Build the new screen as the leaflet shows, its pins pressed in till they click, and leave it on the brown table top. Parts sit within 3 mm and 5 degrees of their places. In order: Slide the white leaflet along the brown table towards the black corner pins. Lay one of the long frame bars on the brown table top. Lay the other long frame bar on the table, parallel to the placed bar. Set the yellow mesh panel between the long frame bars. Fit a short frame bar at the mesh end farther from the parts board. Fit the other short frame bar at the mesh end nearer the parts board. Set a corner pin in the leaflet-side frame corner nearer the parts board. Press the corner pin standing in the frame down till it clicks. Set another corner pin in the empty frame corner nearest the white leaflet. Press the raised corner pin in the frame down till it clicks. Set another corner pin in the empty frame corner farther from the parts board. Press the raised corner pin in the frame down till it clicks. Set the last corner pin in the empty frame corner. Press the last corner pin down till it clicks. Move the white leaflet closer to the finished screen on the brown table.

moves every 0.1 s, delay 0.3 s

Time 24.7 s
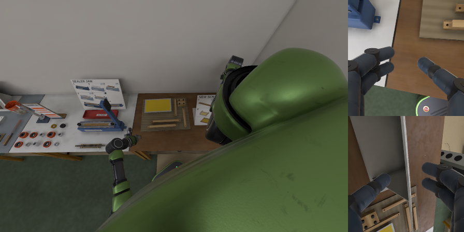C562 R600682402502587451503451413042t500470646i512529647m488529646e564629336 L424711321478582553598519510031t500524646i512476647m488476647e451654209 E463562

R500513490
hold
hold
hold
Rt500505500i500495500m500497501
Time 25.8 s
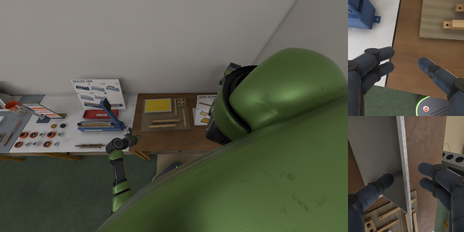C562 R600690398502587450503450414032t500475646i512523647m488525647e563633332 L424711321478582553598519510031t500524646i512476647m488476647e451654210 E463562

Rt500505500i500494500m500494500
Rt500505500i500494500m500494500
Rt500505500i500494500m500494500
Rt500505500i500494500m500494500
Rt500505500i500494500m500494500
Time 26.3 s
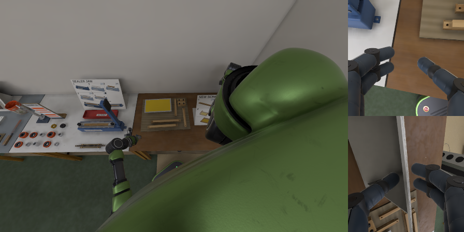C562 R600690398502587450503450414015t500483646i512515647m488516647e563633332 L424711321478582553598519510031t500524646i512476647m488476647e451654209 E463562

Rt500505500i500494500m500494500
Rt500506500i500498500m500494500
R500499500t500504498i500495497m500496498
R500498505t500513492i500487493m500489494
R499496511t500521487i500480490m500482490
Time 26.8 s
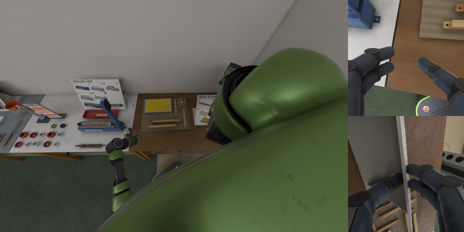C562 R600690398502587450503450414000t500491646i512508648m488508648e563633332 L424711321478582553598519510031t500524646i512476647m488476647e451654210 E463562

R499495518t500524485i500479489m500480489
R499496521t500523486m500481490
R499497523
R499497523t500522487
R499497524
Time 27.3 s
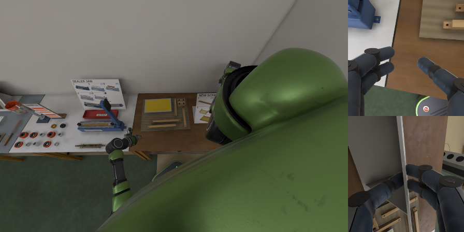C562 R599689402502586450503450414000t500492644i512506646m488506646e563631335 L424711321478582553598519510031t500524646i512476647m488476647e450654209 E463562

R500498524
R500499522
R499500520
R499500513
hold
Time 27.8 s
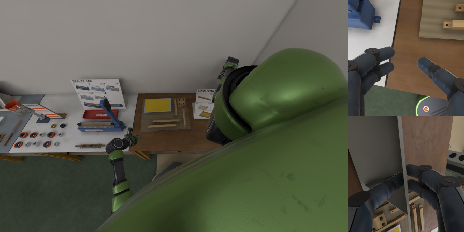C562 R599689412502586449503449414000t500492644i512506646m488506646e566620345 L424711321478582553598519510031t500524646i512476647m488476647e450654209 E463562

hold
hold
hold
R500498498501500500500
hold
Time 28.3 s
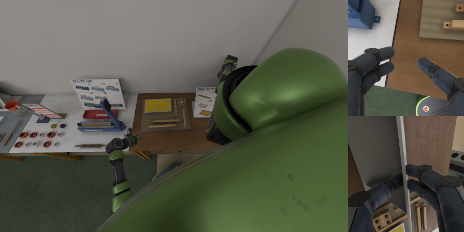C562 R599690417502586450503450414000t500492644i512506646m488506646e568609352 L424711321478582553598519510031t500524646i512476647m488476647e451654209 E463562

hold
hold
R499499497t500512494i500489495m500490495
Rt500501500i500499500m500499500
Rt500499500i500501500m500501500
Rt500498500i500503500m500503500
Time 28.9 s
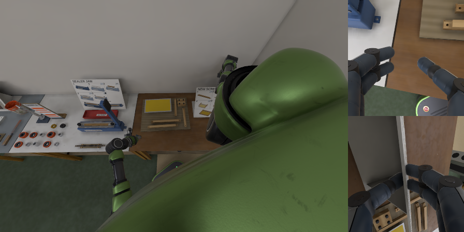C562 R599690417502587450503450413000t500492644i512506646m488506646e568610352 L424711321478582553598519510031t500524646i512476647m488476647e451654209 E463562

Rt500497500i500504500m500504500
R500499498t500492500i500510500m500509500
Rt500483500i500517500m500517500
Rt500484500i500517500m500517500
hold
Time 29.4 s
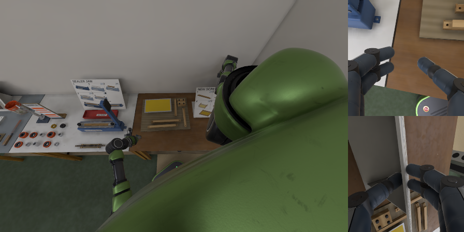C562 R599690417502587450503450413003t500489645i512509647m488509646e567610352 L424711321478582553598519510031t500524646i512476647m488476647e451654209 E463562

hold
Rm500503500
hold
R499495499t500499501
R499489503
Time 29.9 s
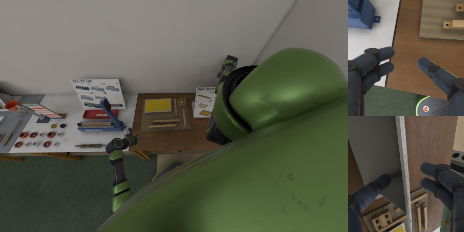C562 R599690417502587450503450413040t500471645i512528647m488528646e568610352 L424711321478582553598519510031t500524646i512476647m488476647e451654209 E463562

R499482507
R499476510
R499475511
R499477509
R500482506
R499489502
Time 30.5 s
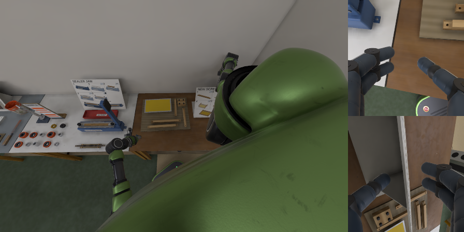C562 R599685420502587450503450413042t500470646i512529647m488529646e568605355 L424711321478582553598519510031t500524646i512476647m488476647e451654209 E463562

R499494500501500500500
hold
hold
hold
hold
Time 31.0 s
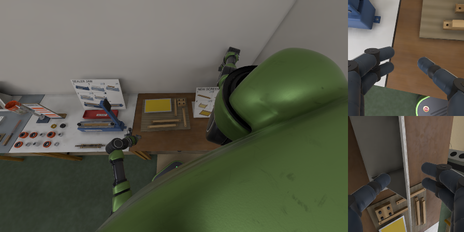C562 R599680423502587450503450413042t500470646i512529647m488529646e568602357 L424711321478582553598519510031t500524646i512476647m488476647e451654209 E463562

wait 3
R499498496
hold
hold
R500498498
hold
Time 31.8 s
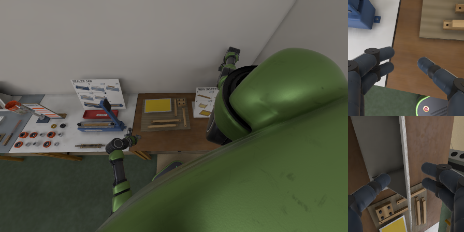C562 R599680423502587451503451413042t500470646i512529647m488529646e568604356 L424711321478582553598519510031t500524646i512476647m488476647e451654209 E463562

hold
R497492497502499500500t500506500i500495500m500495500
R493487495506496501500
R487486491511491503500
R482488487515487504500t500507498i500495499m500496499
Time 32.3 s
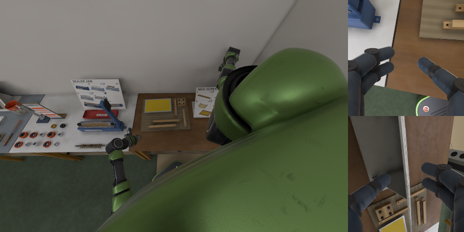C562 R599679423502587451503451413042t500470646i512528647m488529646e568603356 L424711321478582553598519510031t500524646i512476647m488476647e451654209 E463562

R477490484519483505500t500500499i500499500m500499500
R473492482522480504500t500499500
R470492481524477503500
R469493480526476502500
R467494480526475500500
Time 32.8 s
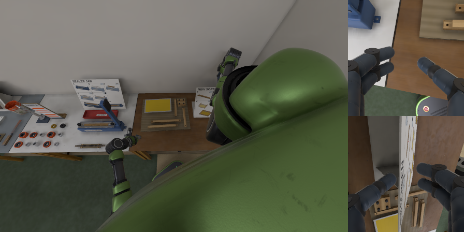C562 R593675420504595469520469407028t500477645i512522646m488523646e563624342 L424711321478582553598519510031t500524646i512476647m488476647e451654209 E463562

R466495480526474498500
R465496480526472496500
R463498479525471494500
R461501478523470493500
R459504478521469491500
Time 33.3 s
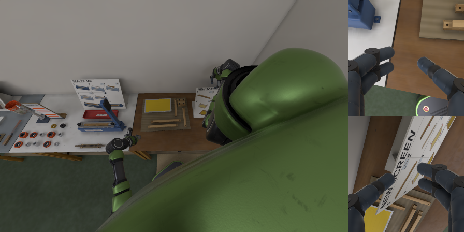C562 R578673413509599513556506418030t500476645i512523647m488524646e553645315 L424711321478582553598519510031t500524646i512476647m488476647e451654210 E463562

R457507477518468490500
R455509477515467488500
R454512476512467487500
R453515476510466486500
R452518476507466486500
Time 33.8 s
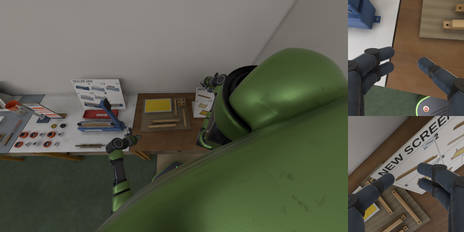C562 R563674406508590543585516450031t500476645i512523647m488524646e545652298 L424711321478582553598519510031t500524646i512476647m488476647e451654210 E463562

R451521476504466485500
R451524476501466485500
R451527476499466485500
R451529477497466485500
R451532477495466484500
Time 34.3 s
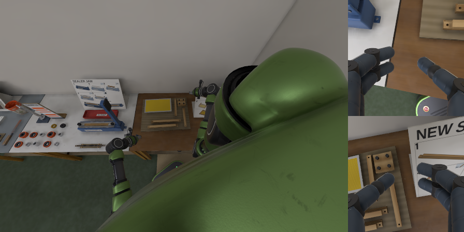C562 R542681397502583556600499499031t500476645i512523647m488524646e540654284 L424711321478582553598519510031t500524646i512476647m488476647e451654210 E463562

R452535477493466484500
R453537477492466484500
R453539478490467484500
R454540479489467485500
R454541480487467485500
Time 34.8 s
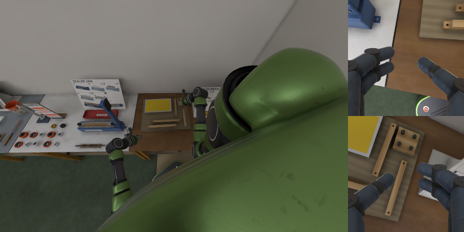C562 R521695387495586550585478547031t500476645i512523647m488524646e538654281 L424711321478582553598519510031t500524646i512476647m488476647e451654210 E463562

R455543480486467486500
R456544481484467488500
R457545481483468489500
R458545482483468491500
R460544482482469492500
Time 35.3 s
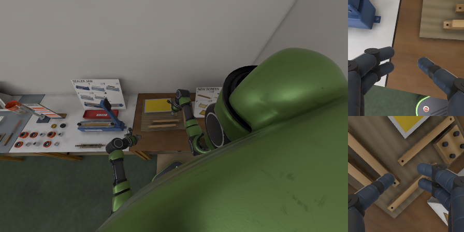C562 R502713378495595532547474584031t500476645i512523647m488524646e535653290 L424711321478582553598519510031t500524646i512476647m488476647e451654210 E463562

R466538485484473494500
R473529487487479496500
R483519491491487498500
R491509494495493499500
R497503497
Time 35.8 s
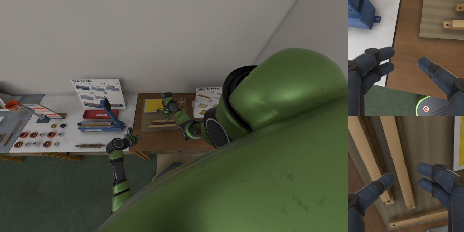C562 R485732371499600506503494600031t500476645i512523647m488524646e524648309 L424711321478582553598519510031t500524646i512476647m488476647e451654210 E463562

hold
hold
hold
hold
hold
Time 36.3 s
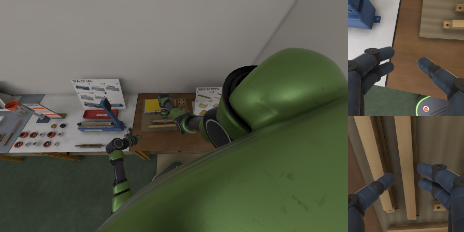C562 R482736369500600500494500600031t500476645i512523647m488524646e517643317 L424711321478582553598519510031t500524646i512476647m488476647e451654210 E463562

hold
R501499500
hold
hold
R501500500
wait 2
R501500499
R501507499
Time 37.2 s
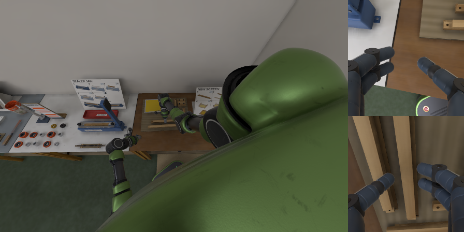C562 R482736369500600500494500600031t500476645i512523647m488524646e517643318 L424711321478582553598519510031t500524646i512476647m488476647e451654210 E463562

R501515500
R501520500
R501520500
R501514499
hold
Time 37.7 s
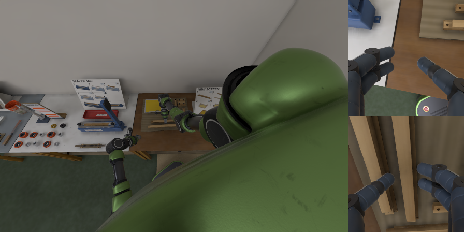C562 R482738370500600500494500600031t500476645i512523647m488524646e517642319 L424711321478582553598519510031t500524646i512476647m488476647e451654210 E463562

R501502499
hold
R500499499
hold
hold
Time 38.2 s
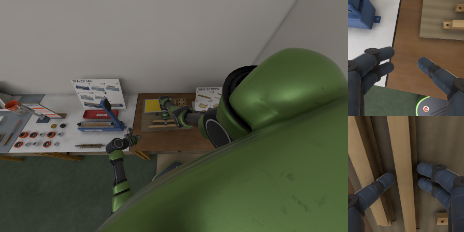C562 R483744370500600500494500600031t500476645i512523647m488524646e514638324 L424711321479582553598519510031t500524646i512476647m488476647e451654209 E463562

Rt500505500i500495500m500492500 L503498492500500499500
Rm500490500 L506497483501501498500
Rt500505500i500495500m500495500 L512496469
Rt500505500i500495500m500496500 L516495459501501497500
Rt500501500i500499500m500499500 L520497450501501497500
Rt500503499i500498499m500497499 L521499446501501497500
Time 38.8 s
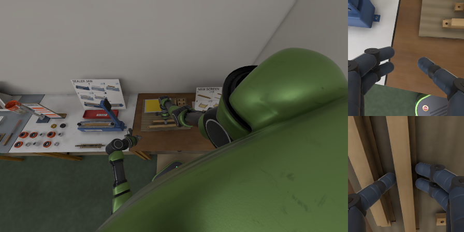C562 R482744370500600500494500600023t500479645i512520647m488518647e514638325 L425711319479582553598518510031t500524646i512476647m488476647e452654207 E463562

Rt500506497i500496498m500494498 L522502444
R500498499t500508497i500495498m500493498 L522505445500500500500
R500493499 L521508447499500502500
R501485499501499500500i500494499m500492498 L520509450499500504500
R503474498503499502500i500494498 L516509459499500504500
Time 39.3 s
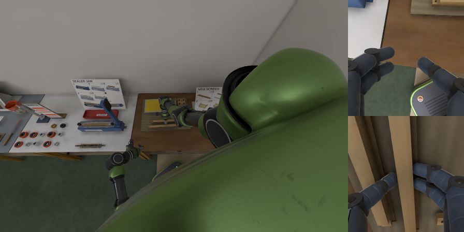C562 R482744370500600500494500600017t500482645i512516646m488516646e514638325 L433710300483582555599514508031t500524646i512476647m488476647e460651189 E463562

R506466497507498503500 L512507469499499503500
R512464494514498506500 L508504481500499502500
R519466492520496509500 L504502490
R525469490525495511500 L502501496500500501500
R530469489530494512500
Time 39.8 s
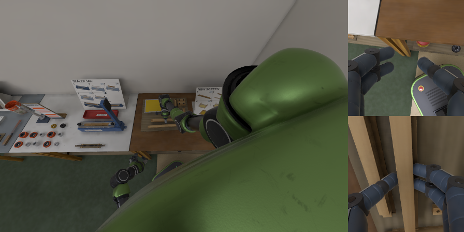C562 R483737370498600503493497600016t500483645i512516646m488515647e519644316 L441713281480582554598518508031t500525646i512476647m488476647e467644172 E463562

R531470489531494512500
R527475490527495510500
R520482492520496507500
R512490496512498503500
hold
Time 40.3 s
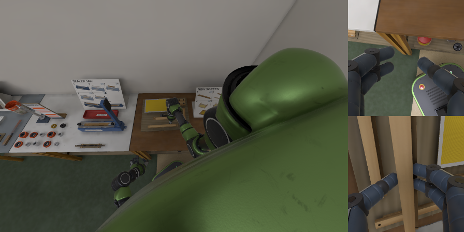C562 R492724368482591537489461591016t500483645i512516646m488515647e535654285 L441714278479582553598520509031t500525646i512476647m488476647e467643170 E463562

hold
hold
hold
hold
hold
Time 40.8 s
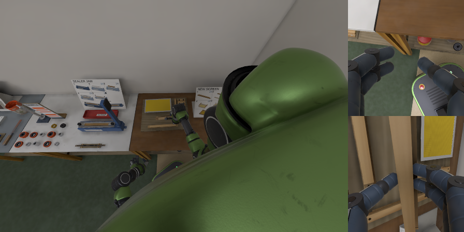C562 R497719366476582552489444582016t500483645i512516646m488515647e541654272 L441714279479582553598520509031t500524646i512476647m488476647e467643170 E463562

hold
hold
hold
hold
L501499500 B501501497
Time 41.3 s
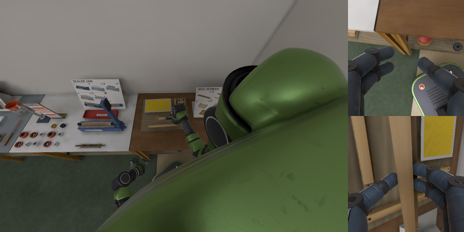C562 R497719366476582552489444582016t500483645i512516646m488515647e541654272 L441714279479582553598520509031t500525646i512476647m488476647e467643170 E463562

B504504486
B509508470
B513512453
B517515441
Ri500496499m500492497 B519516435
B519516435
B517515442
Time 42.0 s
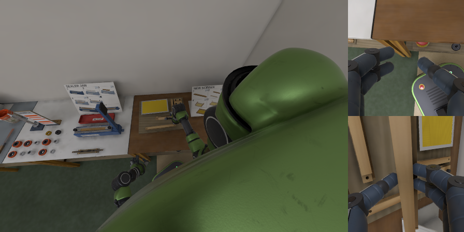C562 R497719367476582552489444582016t500483645i512516646m488515647e539654273 L441714279478582553598520509031t500524646i512476647m488476647e465643170 E463562

B514513455
B509509472
B504504486
R498500499 B502504486
B504508472
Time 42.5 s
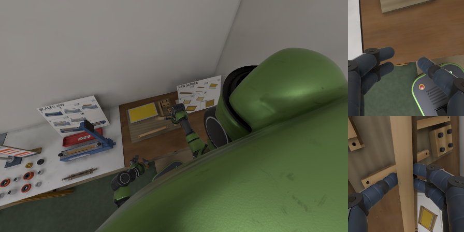C562 R495719366475582552489444582016t500483645i512516646m488515647e537654273 L439714279478582553598520509031t500524646i512476647m488476647e464643170 E463562

B508514454
B512519441
B514522435
B513522435
B511519442
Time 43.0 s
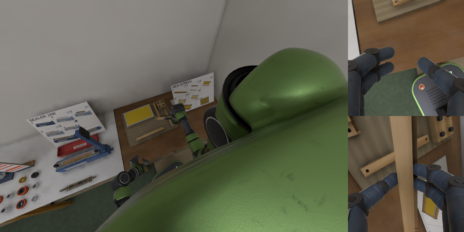C562 R494719366475582552489444582016t500483645i512516646m488515647e536654273 L438713279478582553598520509031t500525646i512476647m488476647e463643171 E463562

B509516452
B506510470
hold
hold
hold
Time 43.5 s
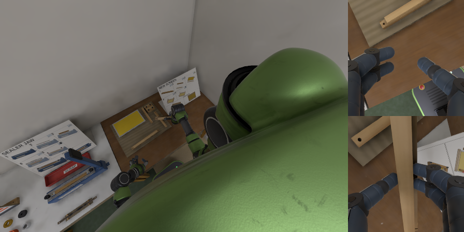C562 R495719364476582552489445583016t500483645i512516646m488515647e539654268 L440714277479582553598520509031t500525646i512476647m488476647e466643167 E463562

hold
hold
hold
hold
hold
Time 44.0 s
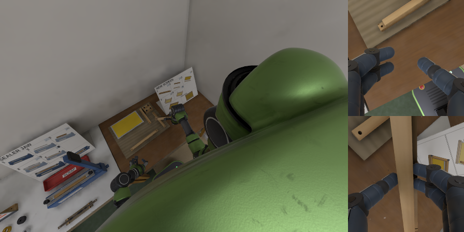C562 R494719364476582552489444582016t500483645i512516646m488515647e538654270 L439714277478582553598520509031t500525646i512476647m488476647e465643168 E463562

L498501497
hold
Rt500506498i500495498m500491496
hold
hold
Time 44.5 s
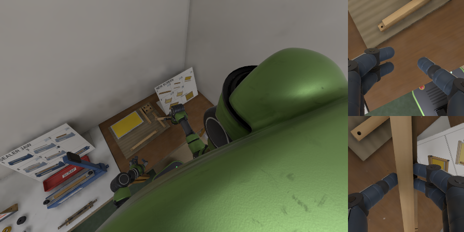C562 R494719364476582552489444582016t500483645i512516646m488515647e538654269 L439714277479582553598520509031t500524646i512476647m488476647e466643168 E463562

R504501501500499498500
R511502504500496496500
R524505508501493492500
R536509509501490488500
R547513506501489484500
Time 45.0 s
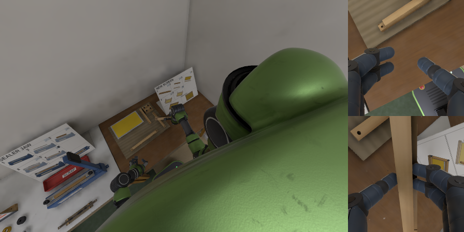C562 R495719364476582552489445582016t500482645i512515646m488514646e538654269 L439714277479582553598520509031t500524646i512476647m488476647e466643168 E463562

R554516499500489483500
R557518491498489483500
R557519485496490484500
R555518481492490486500
R552518479487491488500
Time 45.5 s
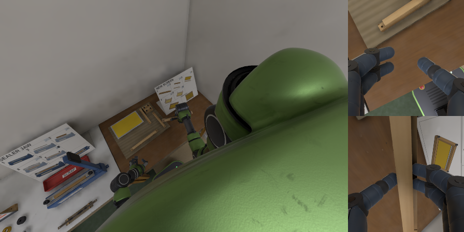C562 R510723367483585550469447579016t500482645i512515646m488514646e537654270 L439714277479582553598520509031t500525646i512476647m488476647e466643168 E463562

R548517478484492490500
R543516479482493492500
R539515479481494493500
R535515481480494494500
R532515482481495495500
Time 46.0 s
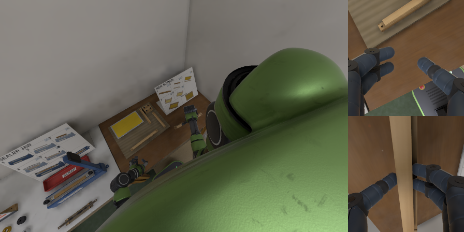C562 R534731361493593537449465578016t500482645i512515646m488514646e536654269 L439714277479582553598520509031t500524646i512476647m488476647e466643168 E463562

R530516483482495496500
R524518486486496497500
R517520490490497498500
R509517494
hold
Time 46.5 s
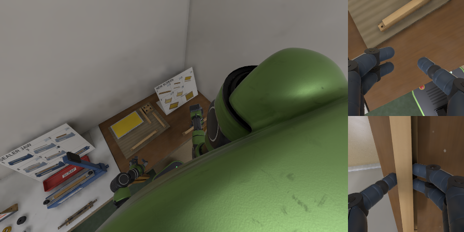C562 R550738351499600507439493579016t500482645i512515646m488514646e535654279 L439714277479582553598520509031t500525646i512476647m488476647e466643168 E463562

R500504498
hold
hold
hold
hold
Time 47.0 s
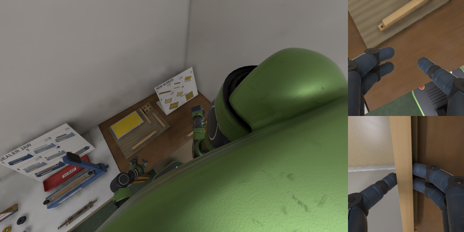C562 R554744349500600501438499578016t500482645i512515646m488514646e535654282 L439714276479582553598520509031t500524646i512476647m488476647e466643168 E463562

hold
hold
R499501499
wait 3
R499506499499500500500
R499511498
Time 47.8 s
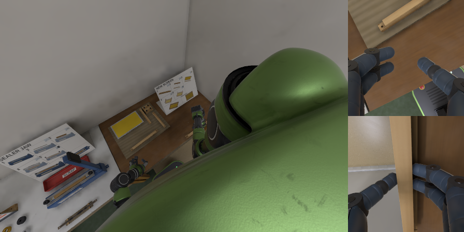C562 R554744349500600501438499578016t500482645i512515646m488514646e535654282 L439714277478582553598520509031t500525646i512476647m488476647e466643168 E463562

R499511498
hold
R499502499
hold
hold
Rt500506499i500498500m500495498
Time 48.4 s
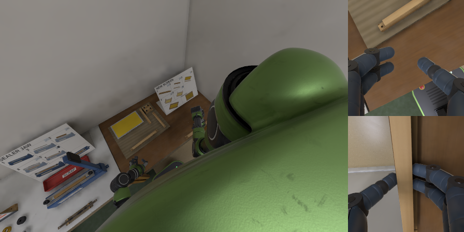C562 R554747349500600500438500578016t500482645i512515646m488514646e535654284 L439714277478582553598520509031t500525646i512476647m488476647e466643168 E463562

Rt500502500i500499500m500498500
Rt500499500i500501500m500501500
Rt500498500i500502500m500502500
Rt500497500i500503500m500503500
Rt500496500i500505500m500504500
Rt500496500i500505500m500507500
Rt500498500i500504500
Ri500503500
hold
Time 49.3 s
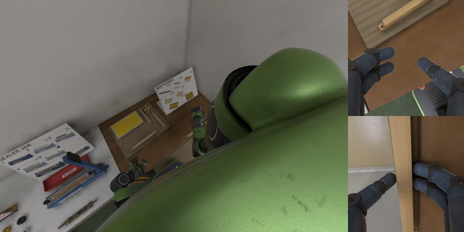C562 R554747349500600500438500578023t500478646i512519646m488517646e535654284 L439714277478582553598520509031t500524646i512476647m488476647e466643168 E463562

hold
R500493499
R498486499
R490478501503500501500
R479476503506499503500
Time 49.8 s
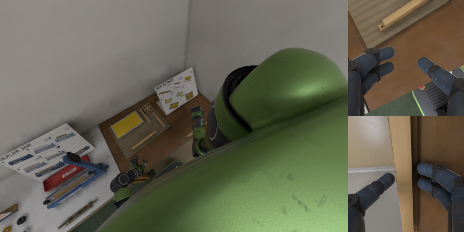C562 R554747349500600500438500578030t500476646i512523646m488523646e535654284 L439714277478582553598520509031t500524646i512476647m488476647e466643168 E463562

R465478507511499505500
R453482510515499506500
R445486512517500507500
R440488513519500508500
R437490514519500509500
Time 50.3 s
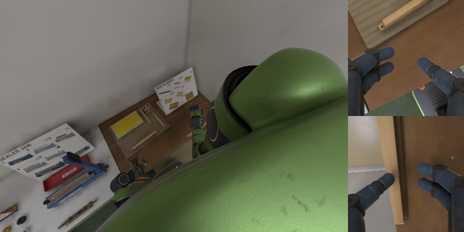C562 R546738351496600508437492577030t500476646i512523646m488523646e535654278 L439714277478582553598520509031t500525646i512476647m488476647e466643168 E463562

R435491513519500509500
R434493511517499509500
R433493509515499510500
R432494505512499510500
R432495502509499510500
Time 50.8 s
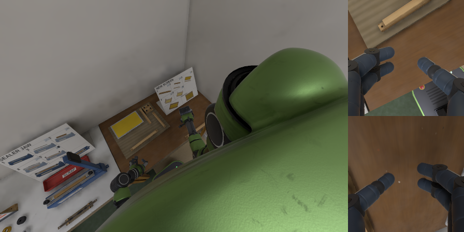C562 R520733358486593534439465572030t500476646i512523646m488523646e537654270 L439714277478582553598520509031t500525646i512476647m488476647e466643168 E463562

R431496498506498510500
R432497495503497509500
R432498490499497509500
R433499486496496508500
R434501481491496507500
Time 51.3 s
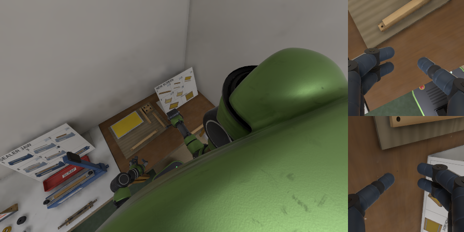C562 R492730360474585547444447564030t500476646i512523646m488523646e538654271 L439714277478582553598520509031t500525646i512476647m488476647e466643168 E463562

R436502476487496505500
R440504470483496502500
R444505466480496499500
R451507464479496497500
R457507463478496496500
